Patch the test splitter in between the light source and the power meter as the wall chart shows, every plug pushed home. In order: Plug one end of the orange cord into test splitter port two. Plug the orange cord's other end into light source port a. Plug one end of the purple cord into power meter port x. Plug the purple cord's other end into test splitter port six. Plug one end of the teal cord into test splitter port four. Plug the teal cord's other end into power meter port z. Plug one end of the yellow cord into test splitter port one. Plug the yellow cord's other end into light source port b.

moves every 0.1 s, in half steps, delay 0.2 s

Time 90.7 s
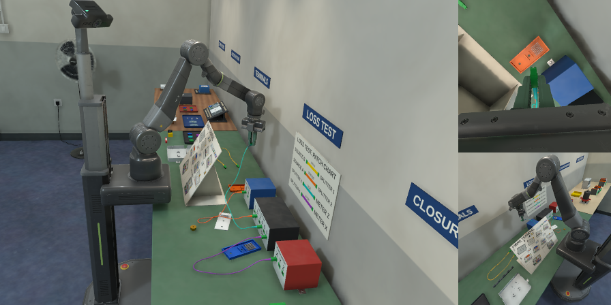C523 R539667675501600501590499456010e465555654

R495440402500518500500
R495440402500518500500
R495440402500518500500
R495440402500518500500
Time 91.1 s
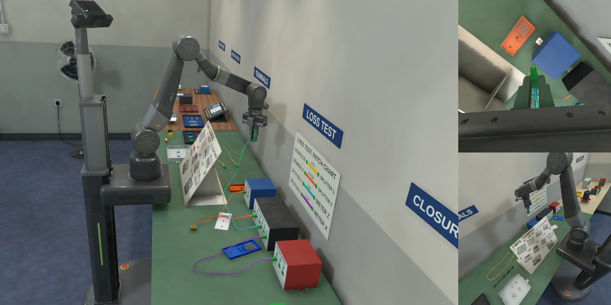C523 R539653654502600501582499443010e457550643

R495440402499520499500
R496440404497520500500
R496440404499518501500
R498440402500518500500
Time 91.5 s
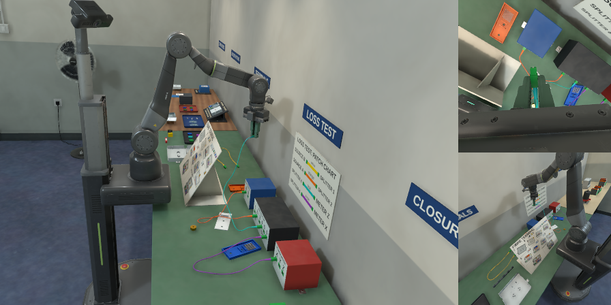C523 R538640632503600501573499432010e451546635

R496444401500518500500
R496450398500518500500
R499460395499518499500
R499468393499518499500
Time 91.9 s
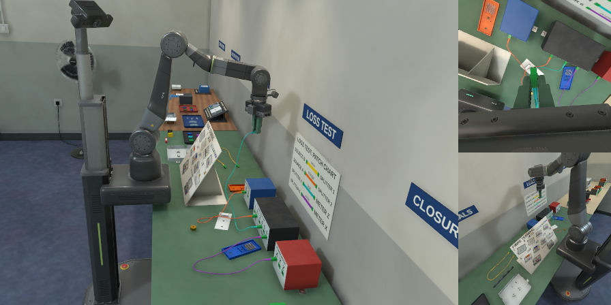C523 R537628611502600501563499423010e448545629

R500480391500516500500
R503490388500512500500
R504502387499510499500
R505510390499510499500
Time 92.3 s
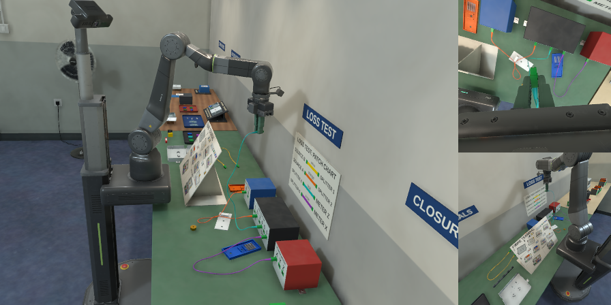C523 R537621588503600501553500415010e451547622

R505518392499510499500
R506524391500510500500
R506526391500510500500
R506526391499510499500
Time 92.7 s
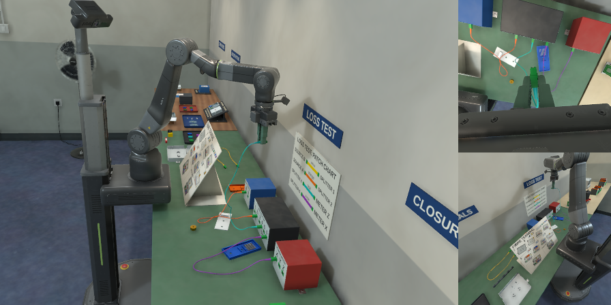C523 R539623563503600501546499411010e459551612

R506526394499510499500
R506530397499510499500
R506542400499510499500
R505552404499510499500
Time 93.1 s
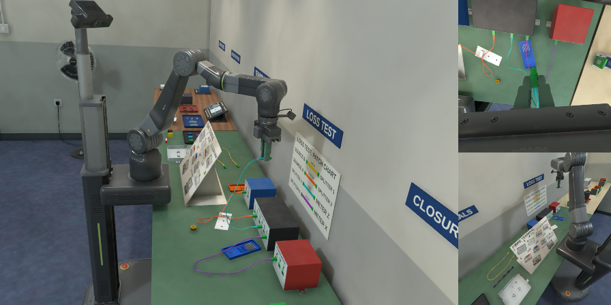C523 R540629539504600501539500408010e468559599

R505566415500510500500
R505578426501508499500
R504592442500506497500
R502598455499506499500
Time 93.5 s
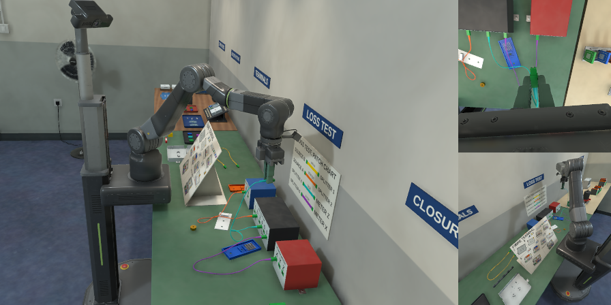C523 R542641518504600501532500405010e476571585

R501604470499508499500
R501608479499508499500
R501608482499506499500
R501600484500506500500
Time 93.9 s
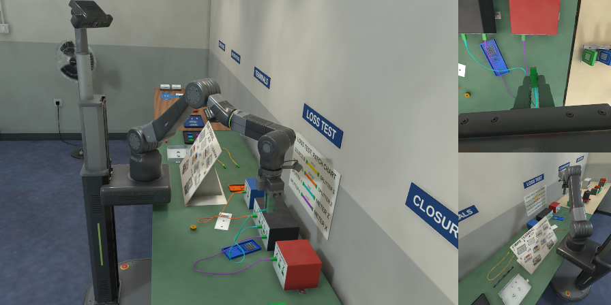C523 R543662507505600502527500404010e482582575

R500562492
R499520499
hold
hold
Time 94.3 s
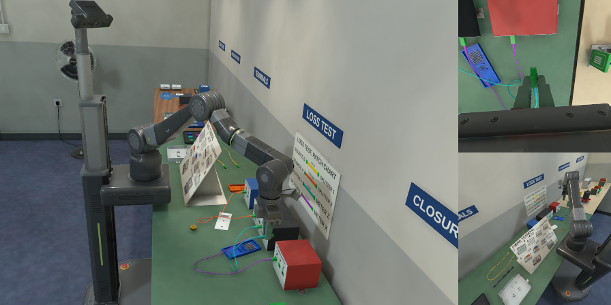C523 R544683503505600502523500403010e486591570

hold
hold
R499496504
R497496506
hold
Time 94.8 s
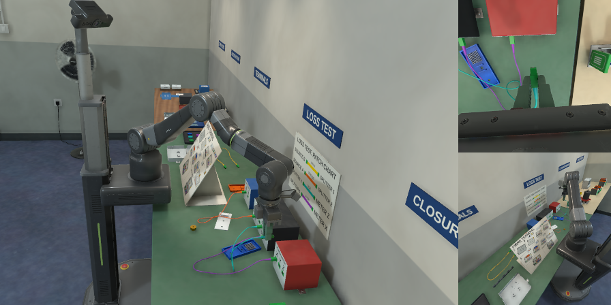C523 R544683504505600501523500403010e486591570

hold
hold
R500546494500502500500
R504592487499506499500
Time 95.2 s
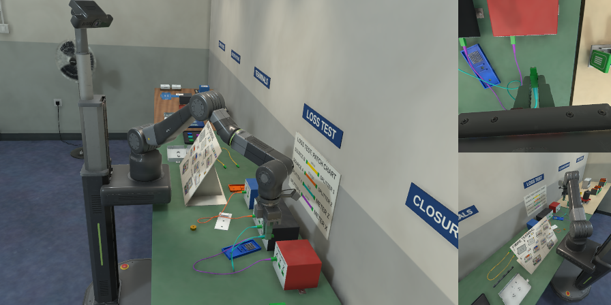C523 R544683504505600501523500403010e486590571

R508616483500508497500
R511608486500506497500
R517596491
R524580496500502500500
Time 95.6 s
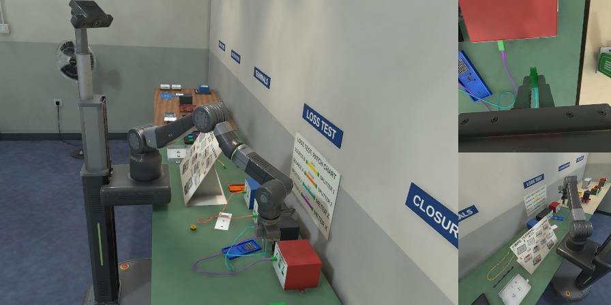C523 R545702501506600501519500402010e489600567

R527556501
R524534504
R516512504499500499500
hold
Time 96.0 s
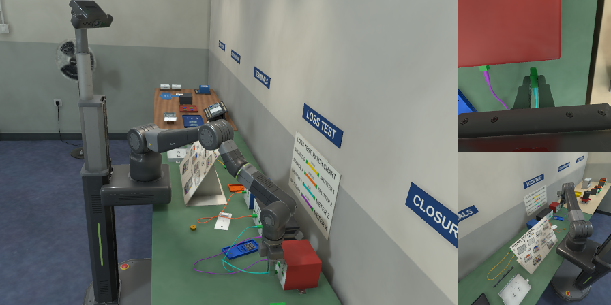C523 R551718500505600502518501402010e495615564

hold
hold
hold
R504498504
R511498506
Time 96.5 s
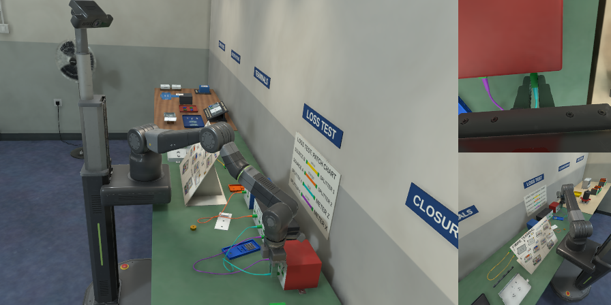C523 R552719500506600501518500402010e496618564

R511498506
R510496504
R510496504
R510498504
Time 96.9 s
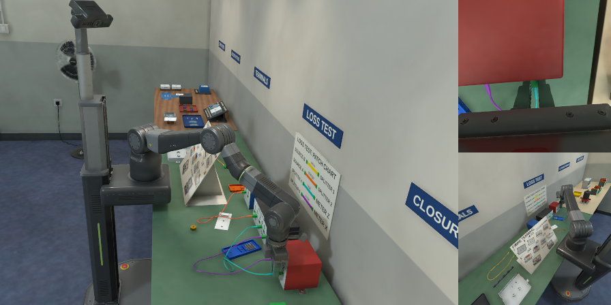C523 R554719501506600501518500402010e497619564

R516498504
R523498505
R528498508500500494500
R530498507500500492500
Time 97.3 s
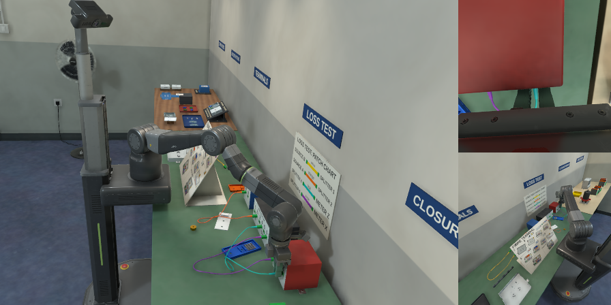C523 R557719501505600501518501402010e498621565

R531498505
R527498504
R513498501497500494500
R499498499497500497500
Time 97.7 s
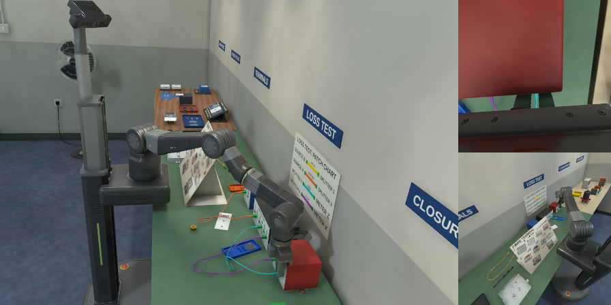C523 R558719502505600502518501402010e499624565

R494498500499500499500
R493498501
hold
hold
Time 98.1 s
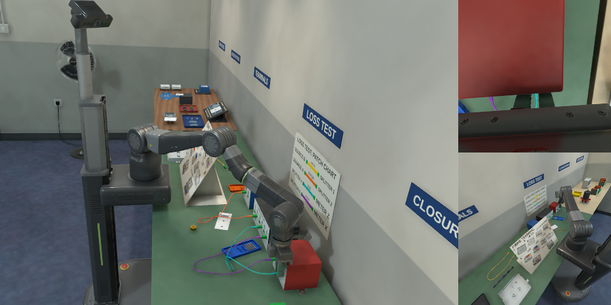C523 R558719502505600501518500402010e499622565

R497498503500500500513
hold
hold
hold
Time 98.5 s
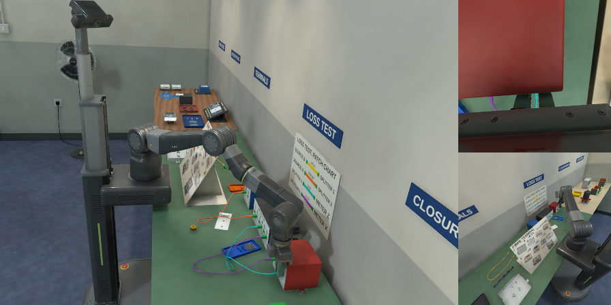C523 R558719502506600501518500402010e499621565

hold
hold
R484476504
R473454513500502500507
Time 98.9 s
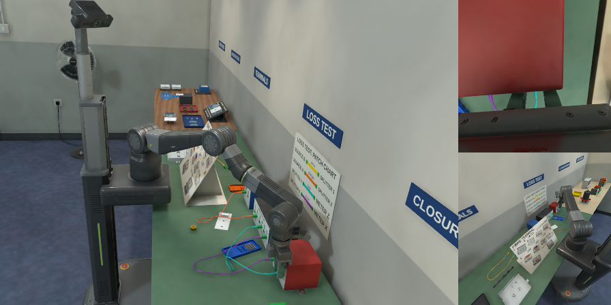C523 R557719502506600501518500402023e498621565

R465442541500508500500
R463448573501516501500
R467456594501524501500
R470468599501530501500
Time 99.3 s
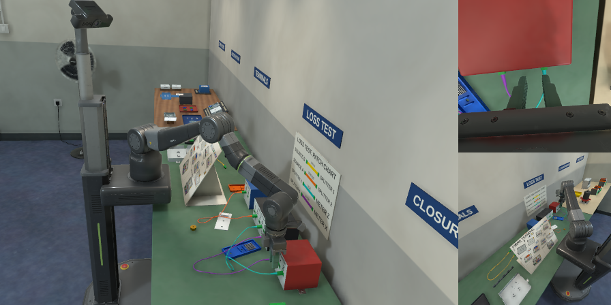C523 R552710507506600501514500401023e495609567

R474476604501530501500
R476480605501532501500
R477482606501532501500
R477482606503532503500
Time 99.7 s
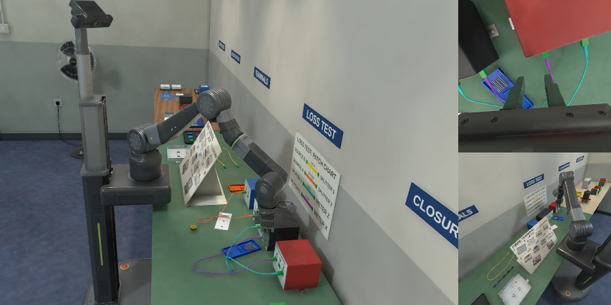C523 R546704529505600500492501400030e492590580

R476482605503532503500
R476482605503532500500
R476482608503530500500
R477482606501530501500
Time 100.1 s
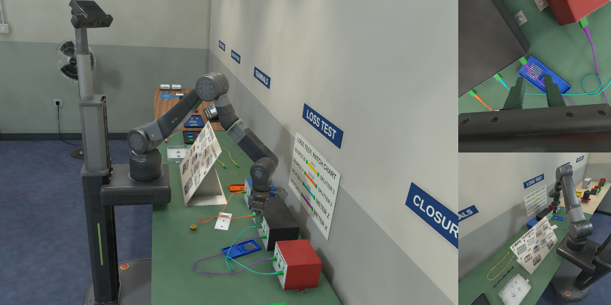C523 R541701552504600500468502405030e489578593

R477484606501532501500
R477484606501532501500
R478484605501530501500
R478486605501528501500
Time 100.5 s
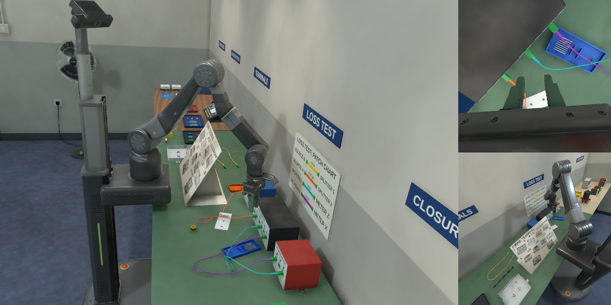C523 R537697575504600500447502415030e485569606

R480488606501526501500
R481490608501524501500
R481492608501524501500
R481492608501524501500
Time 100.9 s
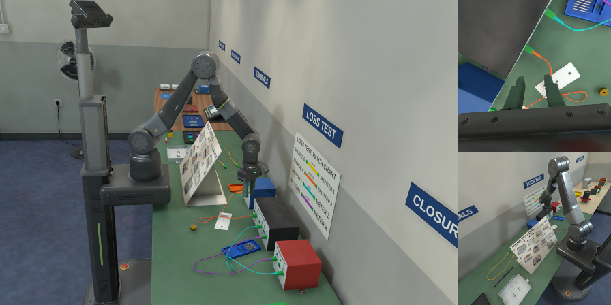C523 R533695598503600500431502428030e481563619

R480492606501522501500
R481492605501522501500
R483494606503524500500
R481496608503524500500
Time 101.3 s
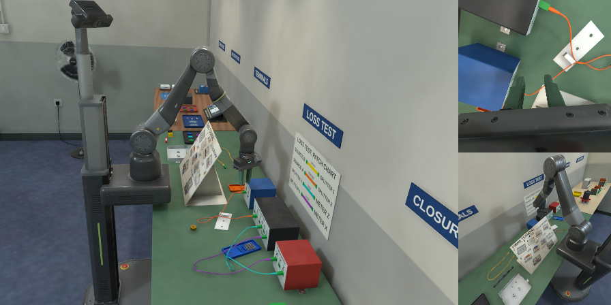C523 R529693621502600500419501441030e477559632

R483496606501522501500
R483498606501522501500
R481510605501524501500
R481524599501522501500
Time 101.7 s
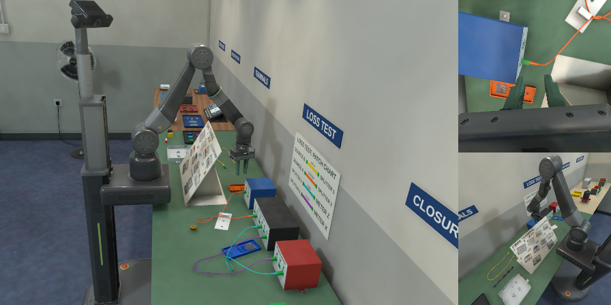C523 R526692644501600500410501456030e473558644

R481548585500514500500
R482568569500506500500
R485578544
R489576520
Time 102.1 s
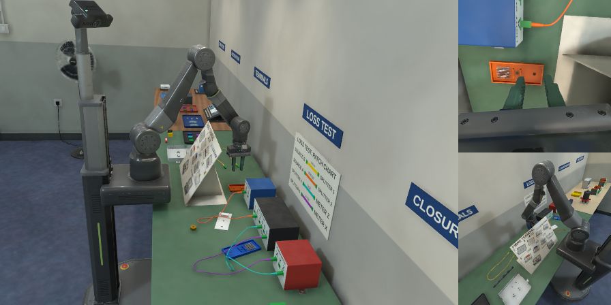C523 R522700665500600499405500468030e473561657

R490562504
R493542499
R497520497
hold
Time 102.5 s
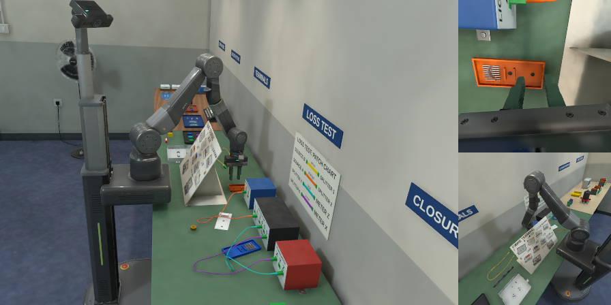C523 R520715669500600499405500468030e482571666

hold
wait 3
R500500497
hold
hold
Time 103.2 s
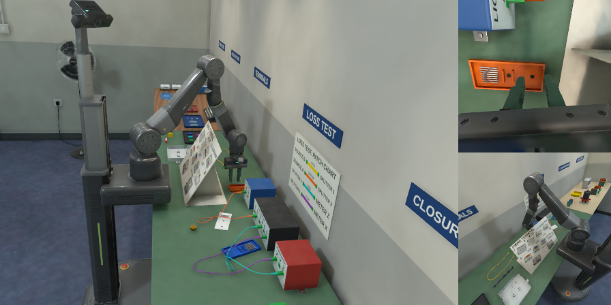C523 R520717669500600500405500468030e484573667

R497498497
hold
R499498499
B500506500
B500517500
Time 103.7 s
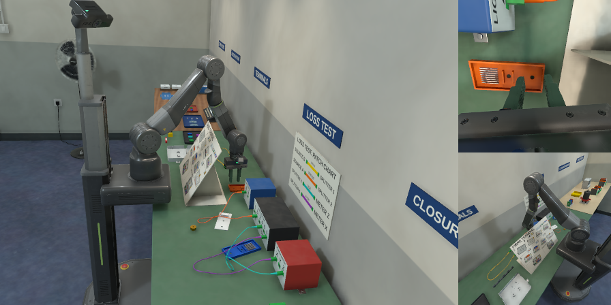C523 R520717669500600500405500468030e484573667

B500530500
B500542501
B500551501
B500558501
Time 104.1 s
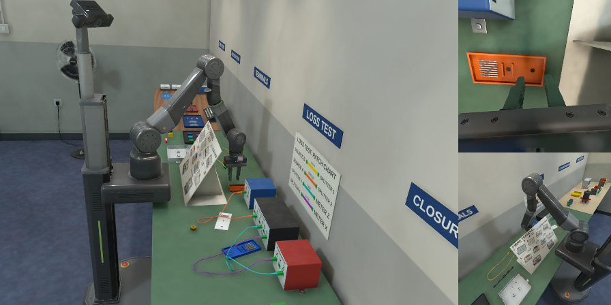C523 R519717675500600500405500468030e483573674

B500562501
B501564501
B501564501
B500561501
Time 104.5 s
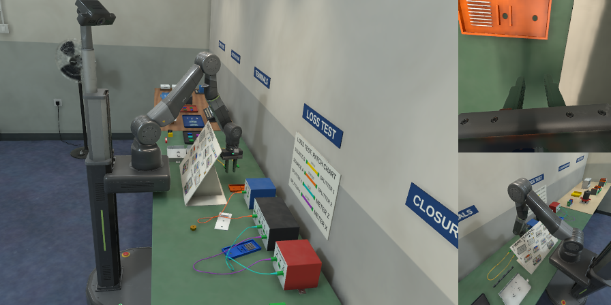C523 R515717699500600500405500468030e478573698

B500556501
B500548500
B500539500
B500528500
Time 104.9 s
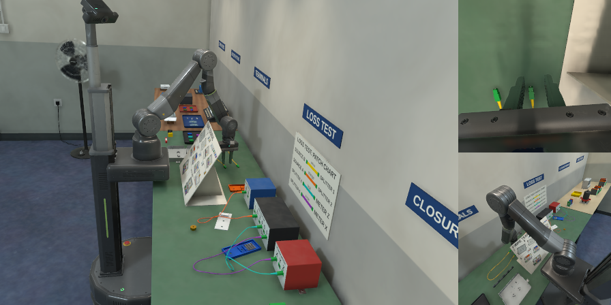C523 R510717726500600499405500468030e473573724

B501515501
hold
R499498496501500501500
R499498499
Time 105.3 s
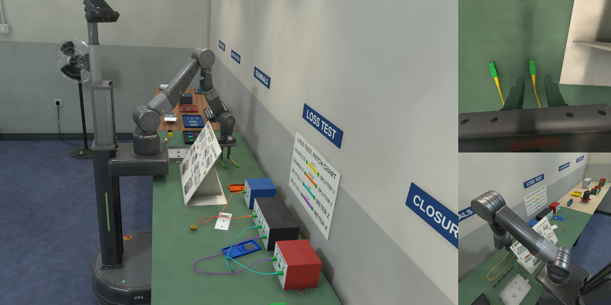C523 R507717739500600499405500468030e471573737

hold
R499500501
hold
hold
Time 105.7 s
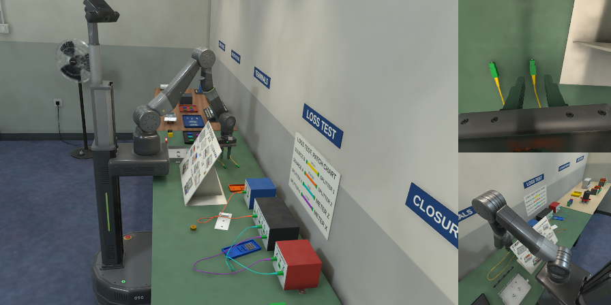C523 R508717739499600500405500468030e471573737

R500516500500500500492
R500532503
R501546504
R500548503
